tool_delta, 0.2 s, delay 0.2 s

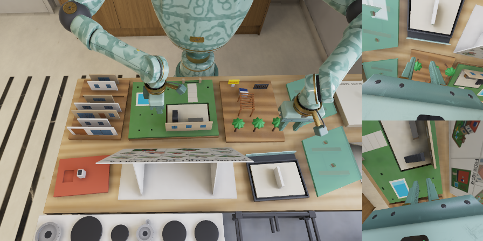R -92 748 481, -1 100 0, 2 0 -100, 20. L 342 707 374, 0 100 0, -100 0 2, 36. Base. Camera 878, -1 87 49, 100 2 0

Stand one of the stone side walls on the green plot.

R406463502500500502500 L500500500 B500500500
